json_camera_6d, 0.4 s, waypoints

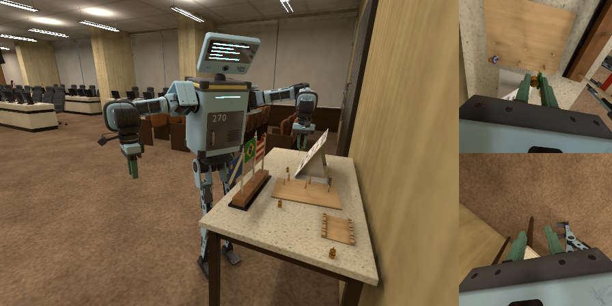R -362 76 817, -2 95 30, -59 -25 76, 38. L 396 -40 1191, -1 95 30, -93 -13 35, 21. Base. Camera 568, 2 -95 -31
{"right": {"position": [-0.362, 0.076, 0.817], "rotation": [-0.805, 0.166, -0.569, -0.592, -0.255, 0.764], "gripper": 0.038}, "left": {"position": [0.396, -0.040, 1.191], "rotation": [-0.370, 0.277, -0.887, -0.929, -0.126, 0.348], "gripper": 0.021}, "base": [0.000, 0.000, 0.000]}

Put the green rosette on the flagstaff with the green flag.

{"right": {"position": [-0.362, 0.076, 0.817], "rotation": [-0.805, 0.166, -0.569, -0.592, -0.254, 0.764], "gripper": 0.038}, "left": {"position": [0.319, -0.174, 1.132], "rotation": [-0.397, 0.277, -0.875, -0.918, -0.140, 0.372], "gripper": 0.018}, "base": [0.000, 0.000, 0.000]}
